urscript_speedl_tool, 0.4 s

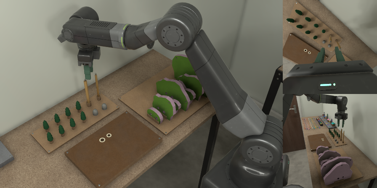R -202 790 963, -5 100 0, 7 0 100, 34. Base. Camera 972, 0 68 73, 100 1 0

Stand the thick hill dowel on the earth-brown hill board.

speedl(in_tool([0.049, 0.007, 0.022, 0.01, 0.01, -0.12]), a=5)
rq_move(177)
set_base([0.000, 0.000, 0.000])
